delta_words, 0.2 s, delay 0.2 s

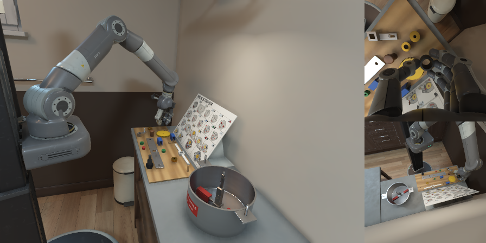R -92 450 1157, -14 98 11, 44 -4 90, 31, tips 0 -24 175, 30 17 176, 0 30 179, -30 16 176. Camera 525, 3 36 93, 100 -9 0

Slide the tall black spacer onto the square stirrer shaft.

R right 41 up 29 near 99 cw 1 close 14t500502500i500502501m500488497r500503501
